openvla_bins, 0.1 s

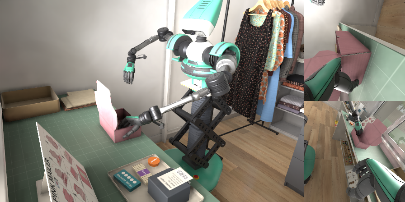R -153 -151 1730, -2 92 39, -12 39 -91, 51, tips 15 14 125, 21 80 125, 4 80 125, -12 80 122, -27 82 109. L -149 183 1219, -66 75 -7, 46 32 -83, 9, tips 14 -35 124, 20 -59 124, 3 -58 127, -12 -57 121, -28 -58 109. Base. Camera 1440, 3 -92 -39

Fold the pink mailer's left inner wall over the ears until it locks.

128 128 128 128 128 128 136 128 128 128 128 128 128 128 128 128 128 128 128 128 128 128 128 128 128 128 128 128 33 128 129 128 128 127 128 128 126 128 128 128 128 128 128 128 128 128 128
